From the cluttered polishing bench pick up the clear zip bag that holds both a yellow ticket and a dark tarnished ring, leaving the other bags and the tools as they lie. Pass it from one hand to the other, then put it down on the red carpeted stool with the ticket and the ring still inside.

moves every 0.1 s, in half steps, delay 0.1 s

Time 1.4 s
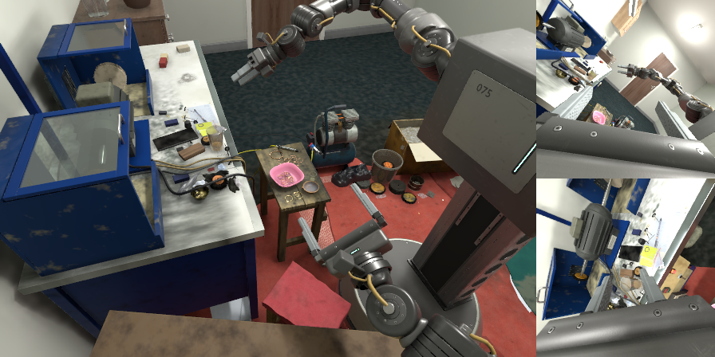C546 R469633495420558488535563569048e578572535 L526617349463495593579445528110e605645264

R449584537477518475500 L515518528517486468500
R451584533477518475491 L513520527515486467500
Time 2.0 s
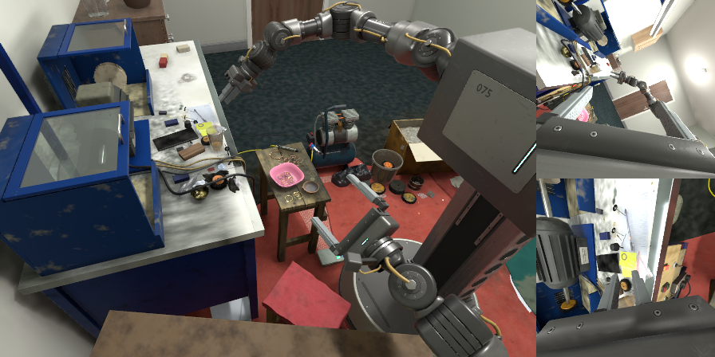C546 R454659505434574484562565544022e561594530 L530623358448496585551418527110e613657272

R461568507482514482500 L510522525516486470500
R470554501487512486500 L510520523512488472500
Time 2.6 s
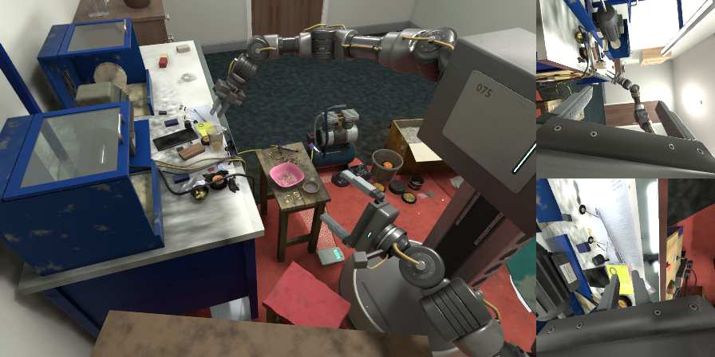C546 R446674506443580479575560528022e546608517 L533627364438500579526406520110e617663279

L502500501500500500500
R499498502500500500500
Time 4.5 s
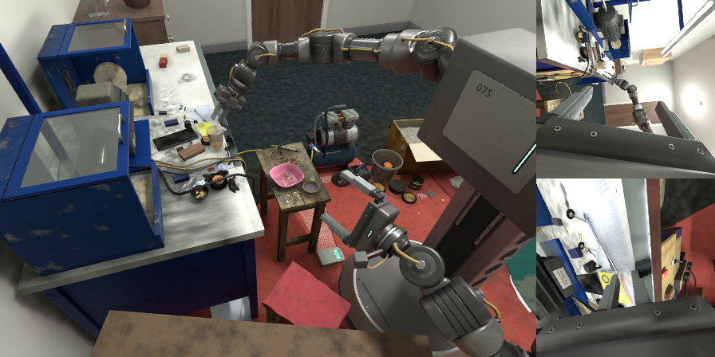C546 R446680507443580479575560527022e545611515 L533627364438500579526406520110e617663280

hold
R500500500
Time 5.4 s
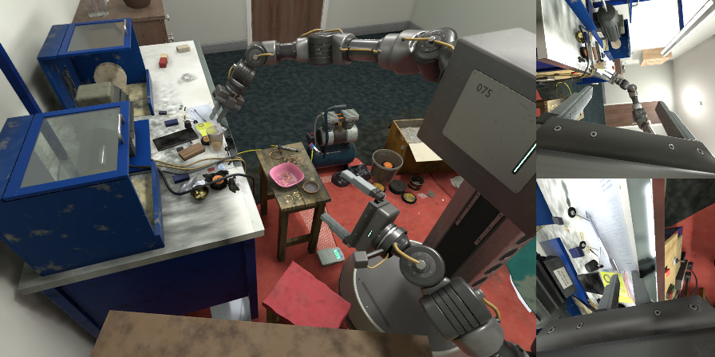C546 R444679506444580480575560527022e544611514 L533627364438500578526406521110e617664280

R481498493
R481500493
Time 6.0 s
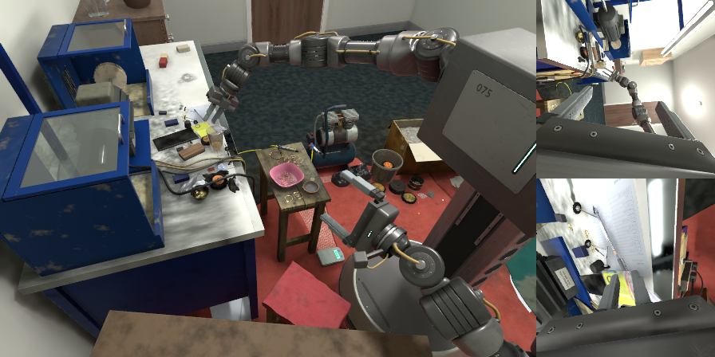C546 R439679505444580479575560527022e538611508 L533627364438500578526406520110e617664280

R507500504
hold
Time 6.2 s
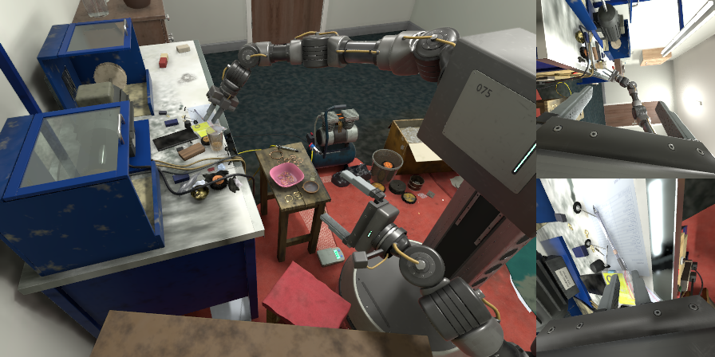C546 R440679505444580480575560527022e538611508 L533627364438500579526406520110e617664280

R498500499
R493498496
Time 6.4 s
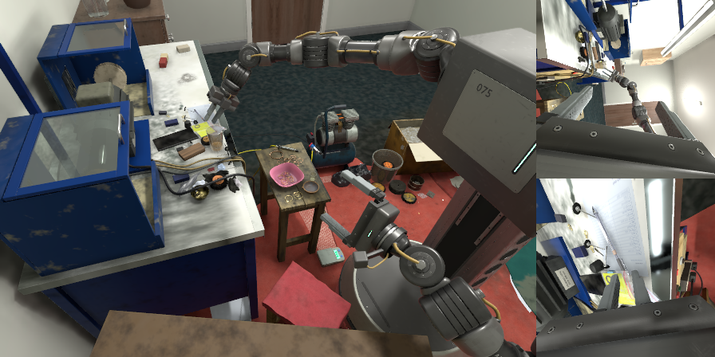C546 R440679505443580480575560527022e539611509 L533627364438500579526406520110e617664280

R491498495
R490500497
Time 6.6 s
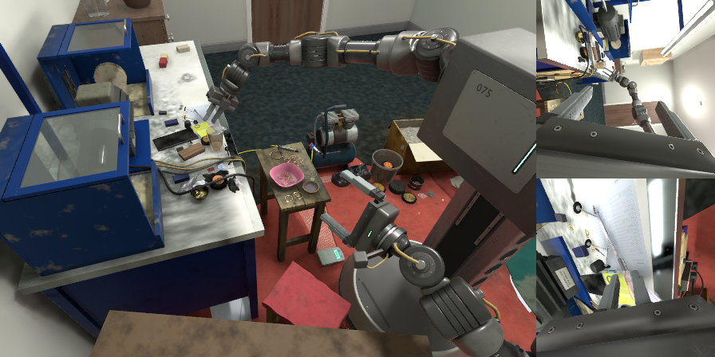C546 R439679505444580480575560527022e538611508 L533627364438500578526406520110e617664280

hold
hold
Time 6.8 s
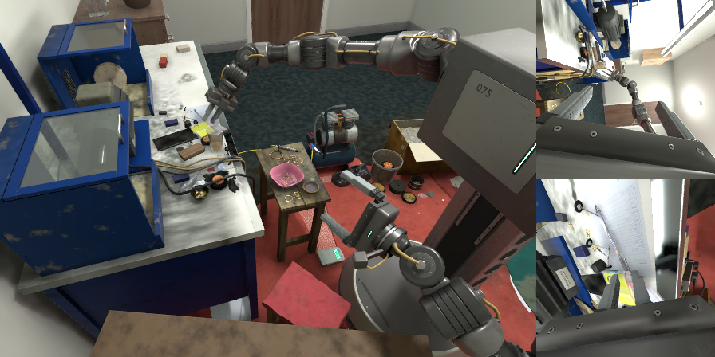C546 R438679504444580479575560527022e537611507 L533627364438500578526406520110e617664280

hold
R502498501499500502478
hold
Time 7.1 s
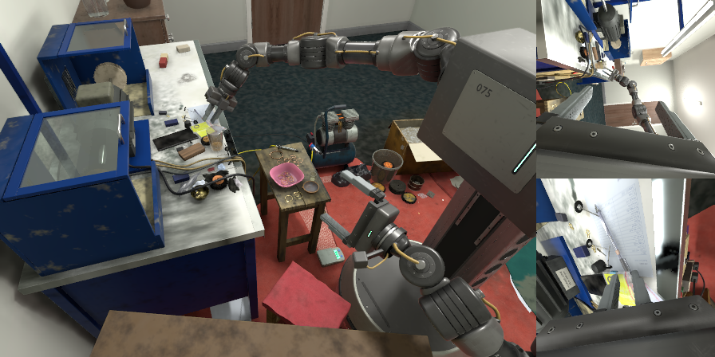C546 R438679504444580480575560527022e537611506 L533627364438500578526406521110e617664280

R500498500500500500500
hold
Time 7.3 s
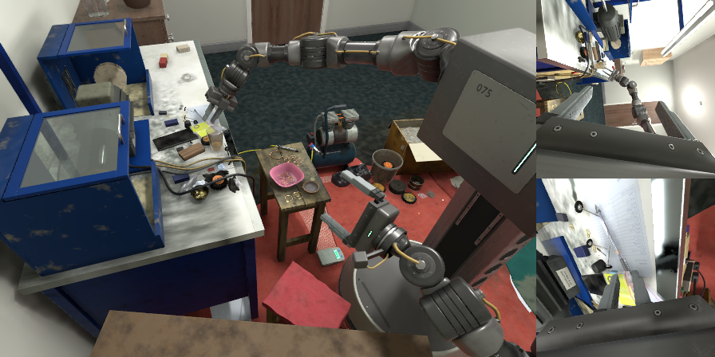C546 R438679504443579479575561527017e537611507 L533627364438500579526406520110e617664280

hold
hold
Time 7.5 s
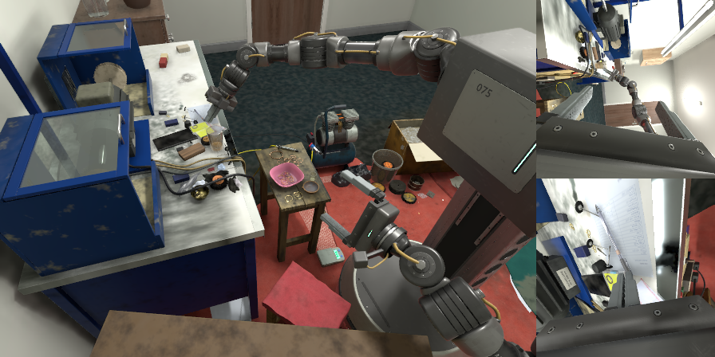C546 R438679504443580479575560527002e537611507 L533627364438500578526406521110e617664280

R500496500
R500490500
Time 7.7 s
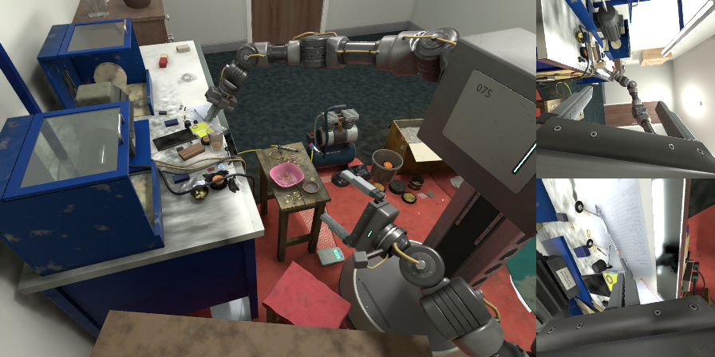C546 R438679504443580479575560527002e537611507 L533627364438500578526406520110e617664280

R503476499
R504458500
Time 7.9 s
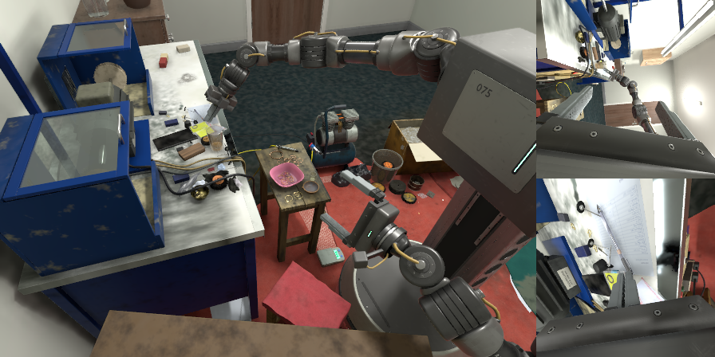C546 R438678504443580479575560527002e537610507 L533627364438500578526406521110e617664280

R510444503
R513434505
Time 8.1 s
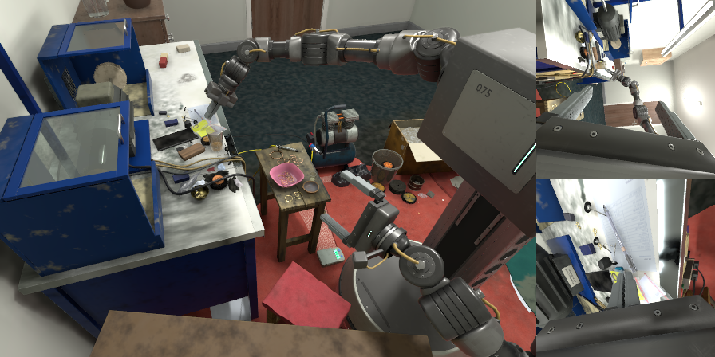C546 R439673504443580479575560527002e538609509 L533627364438500579526406520110e617664280

R520432508
R525430508
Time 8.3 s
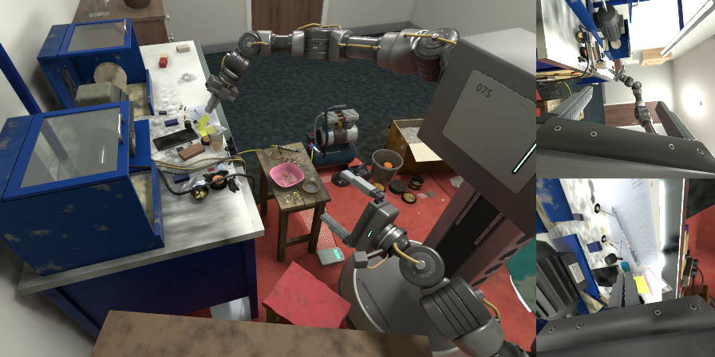C546 R440667505443580480575560527002e540606511 L533627364438500579526406520110e617664280

R527442509
R523456507
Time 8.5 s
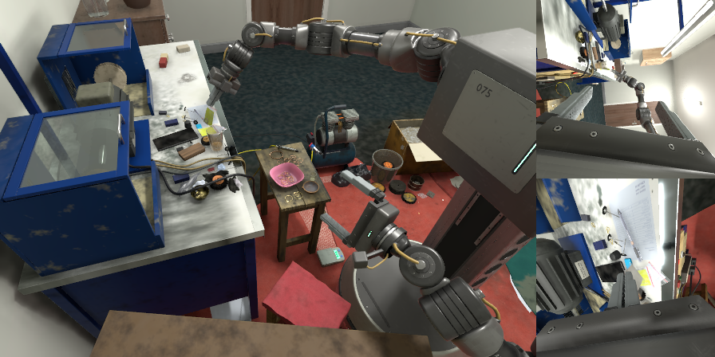C546 R443660506443580480575560527002e542603515 L533627364438500579526406520110e617664280

R516476504
R506490501
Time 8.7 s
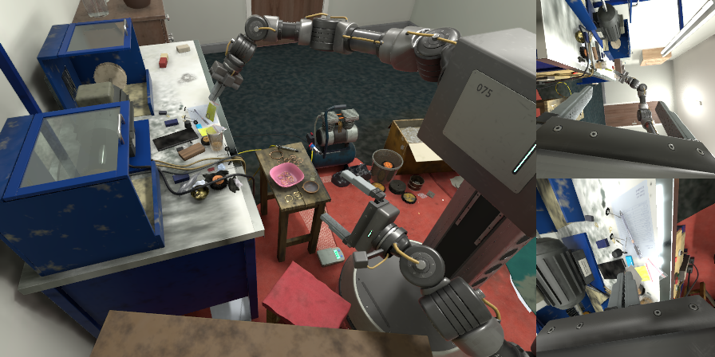C546 R445656507443580480575560527002e545601517 L533627364438500579526406520110e617664280

hold
R500500500
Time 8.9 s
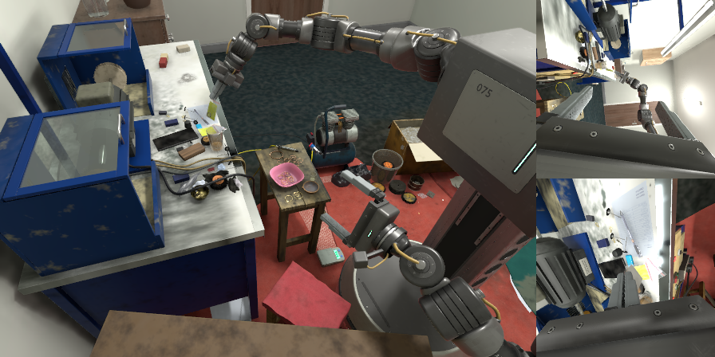C546 R445656507443580479575560527002e546600518 L533627364438500579526406520110e617664280

hold
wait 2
R510502503 L501504503502498496496
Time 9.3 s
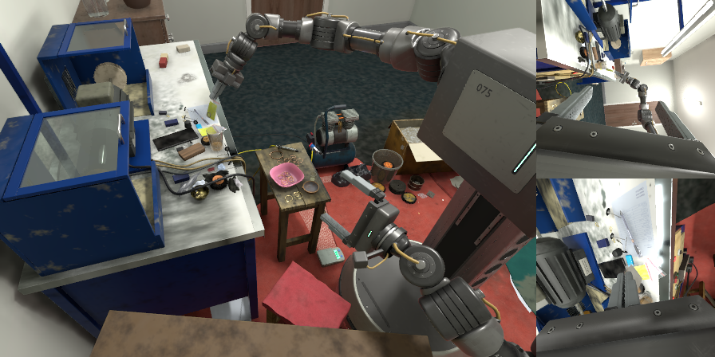C546 R445656507443580479575560527002e546600518 L533627364438500578526406520110e617664280

R523506507498500499500 L503508506504496493493
R548514516496500498500 L509514514506494485500
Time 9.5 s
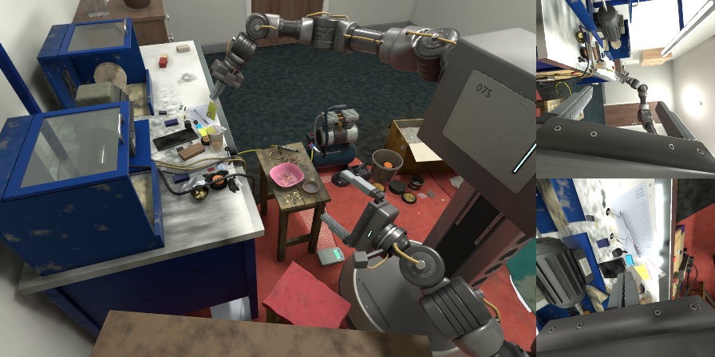C546 R446656507443580479575560527002e546600519 L533628364438500578525405520110e617664280

R570518521493500496500 L510520519508492480496
R592526518492500494500 L511528526512488472500
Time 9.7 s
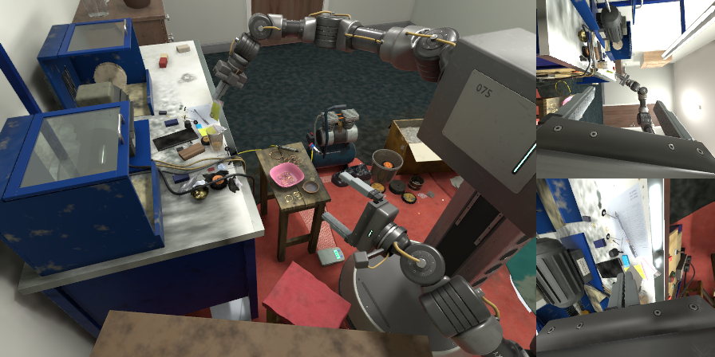C546 R450657508444580479575560526002e550600522 L533629365436502577520404519103e618665281

R605530509492498494500 L511532531512486468497
R610536492492498494500 L511534531513484466500
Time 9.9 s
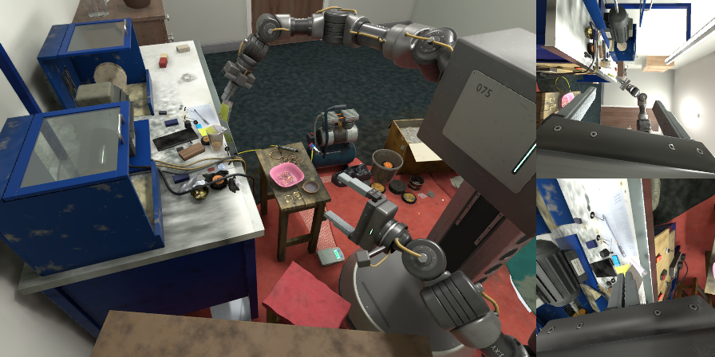C546 R458659510445580477577559525002e558596527 L534632367434505575511402516099e619667284

R609536477490498493500 L509536530513486466496
R603538458490498493500 L508538529513486466500
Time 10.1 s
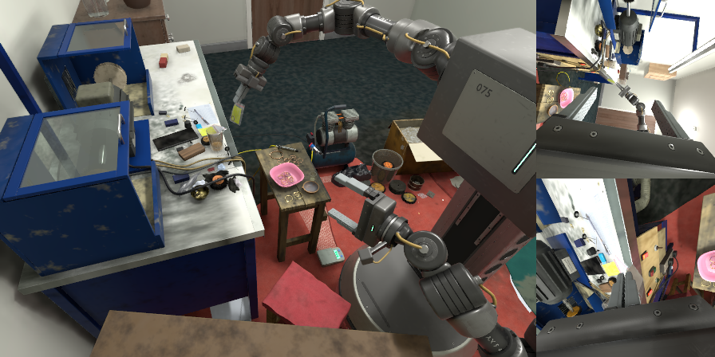C546 R469663510447581475578558524002e566588532 L535635371431509572499401512096e620669288

R595538443490498493500 L504538531513486466497
R583538426490498493500 L502538530513484466500
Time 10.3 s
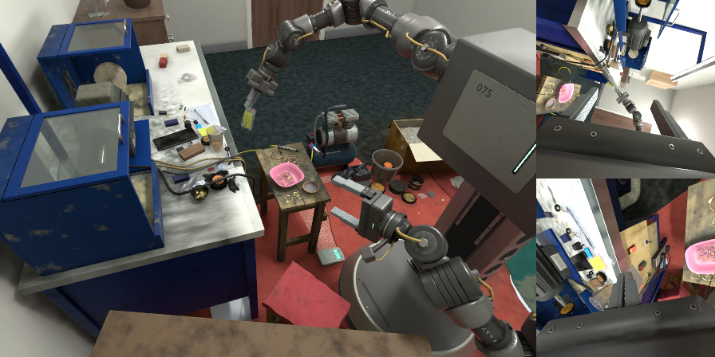C546 R480667507449581472579557522002e570581534 L536639374429514569487401507092e621671292

R571536415490498493500 L502538530513484466496
R560532405490498493500 L500538531513486466500
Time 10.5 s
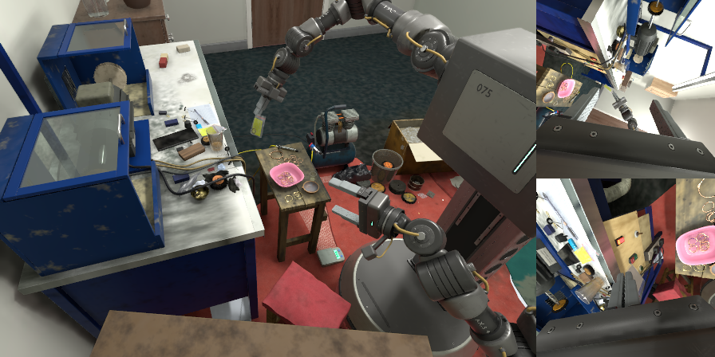C546 R488670500451582469580556521002e572578534 L536643377427519566475403501089e621673297

R552530399490498493500 L496540529513486466496
R543528394492498494500 L493540530513486466500
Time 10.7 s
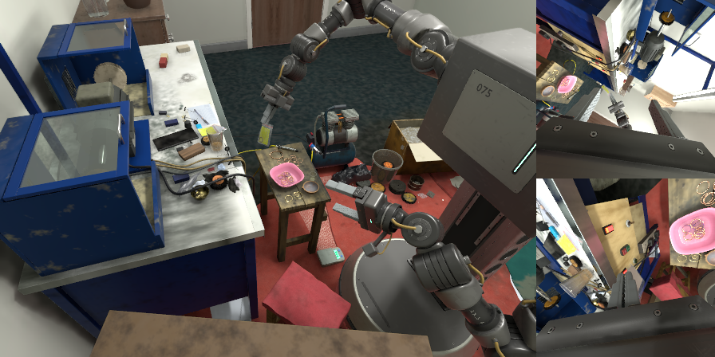C546 R495674490454582466582554520002e572578534 L536646380426525563464407495085e621674301

R536528390492500494500 L492538529513484466497
R530526389491500491500 L490538528513484466500
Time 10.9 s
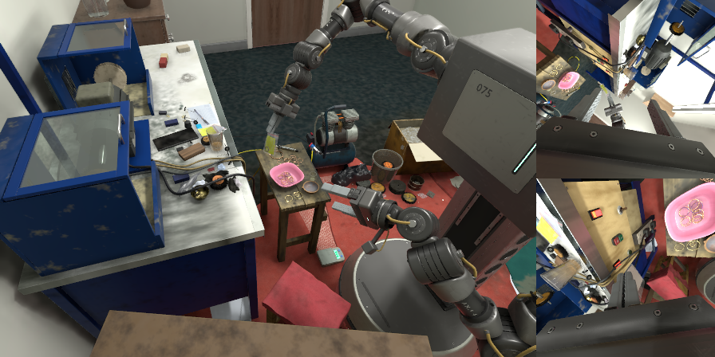C546 R500677480456582463583553518002e571581534 L536650383427531561454412488081e620675305

R524524388491498491500 L488538528513486466496
R520522387490498493500 L486538527513486466500
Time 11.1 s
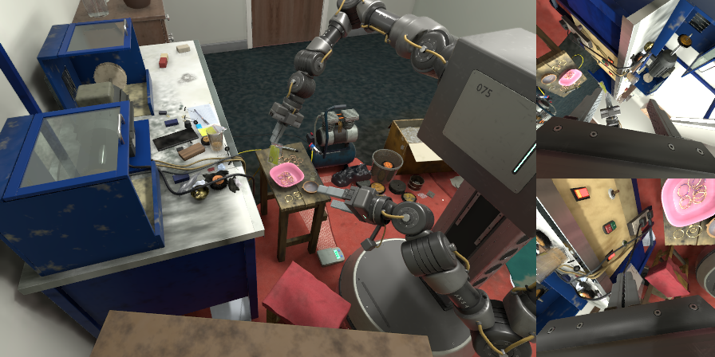C546 R503679469458582461584551517002e568587533 L535654386427536558445419482078e619675310

R517520385492498494500 L484538528513486466497
R515520384492498494500e456582464 L482538527513486466500e481496546
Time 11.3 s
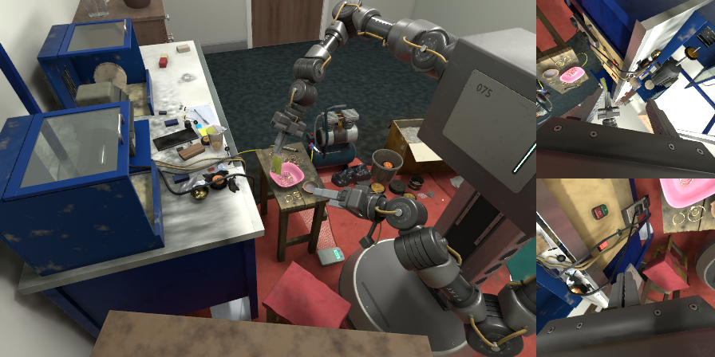C546 R505682458460582458585550516002e565595531 L533658388429542557437427475074e617674313

R510518384492498494500e450580454 L480536526515486467496e480494548
R509518383490500493500 L479536523513484466500
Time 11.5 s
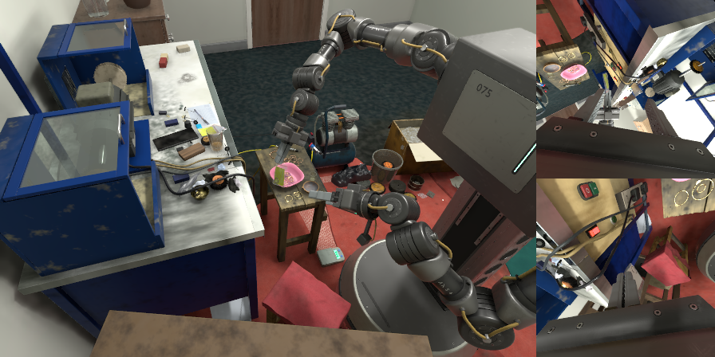C546 R506684446462581456586548515002e561603528 L532662391432547555430436469071e615674317

R508518385490500493500 L477534522512484468497
R505516395492500494500 L477530522511486470500e466484532
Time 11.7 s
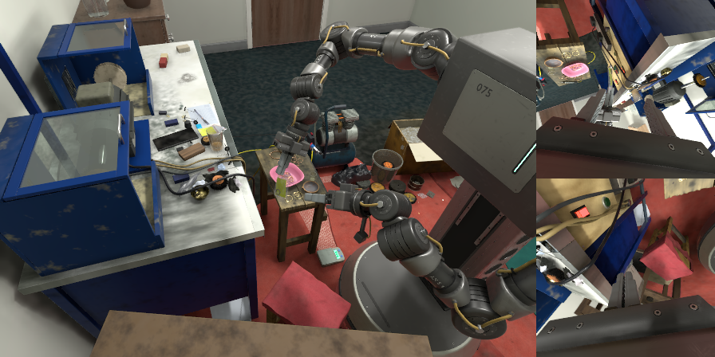C546 R507686435464581453587547514002e556611523 L529665394434552554425446462067e613673322

R504514410494500495500 L481526519511490474496e461482514
R503508434496500495500 L485518512507492481500e464482500
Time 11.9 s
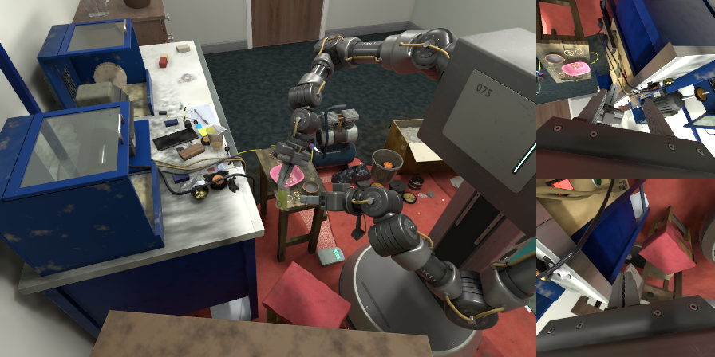C546 R508687424466580451588545512002e551619517 L527669396438557553422456456064e610672326

R501506458 L492510507505496487500e477488497
R500500482 L496502503e486492497
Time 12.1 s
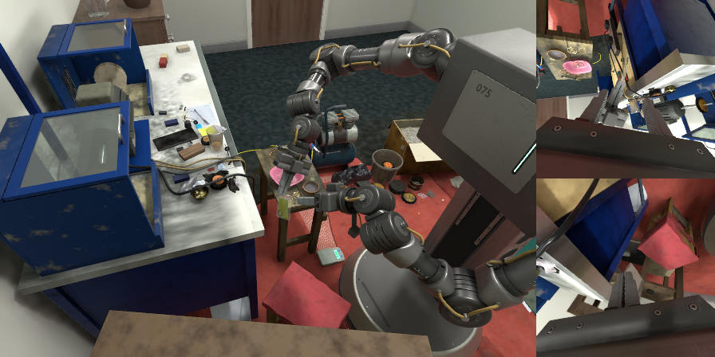C546 R508689417468580449589544512002e548623512 L525671397440560553420463452060e606670326

R501500494
hold
